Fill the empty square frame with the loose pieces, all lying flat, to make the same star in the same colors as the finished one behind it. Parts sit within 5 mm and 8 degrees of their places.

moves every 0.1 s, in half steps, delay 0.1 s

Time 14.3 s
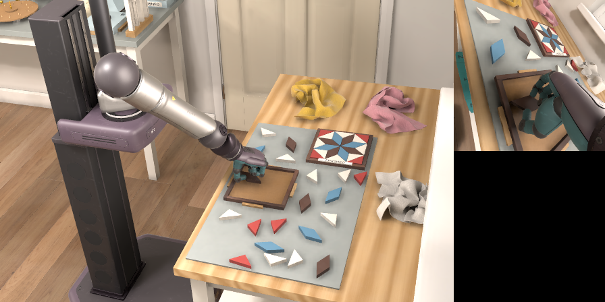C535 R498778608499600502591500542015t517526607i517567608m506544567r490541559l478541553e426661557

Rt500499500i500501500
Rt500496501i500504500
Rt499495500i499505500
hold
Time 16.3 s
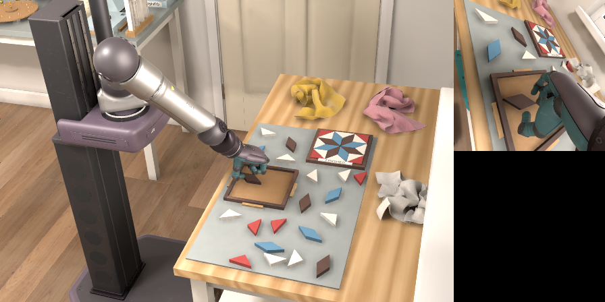C535 R499772602500600500589500546022t517521606i517573607m506544574r490540566l478539560e429648567

R513480383500484500500e538462544
R512486381500482500500e532486524
R510490383500482500500e530502508
R510496383500484500500e538514502
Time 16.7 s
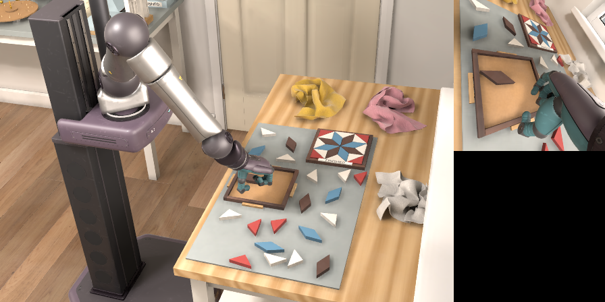C535 R502769582500600500584499554022t517521606i517573607m506544574r490540566l478539560e435643572

R510498383498484501500
R513502383498484501500e549532493
R513506383500484500500e547544487
R513510383500484500500e552554483
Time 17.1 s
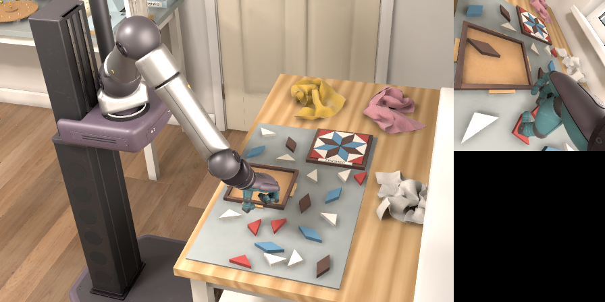C535 R504769562500600500579500562022t517521606i517573607m506544574r490540566l478539560e442648571

R513514383500484500500e546566475
R512516396498484501500e540568474
R507520417498488501500e534564476
R505516445500490500500e530548486
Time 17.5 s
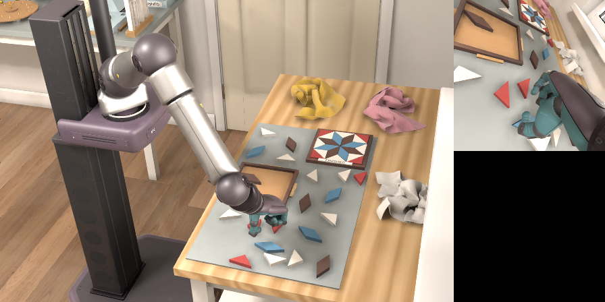C535 R506772544500600501573500568022t517521606i517573607m506544574r490540566l478539560e448656568

R502510472499496498500
hold
hold
hold
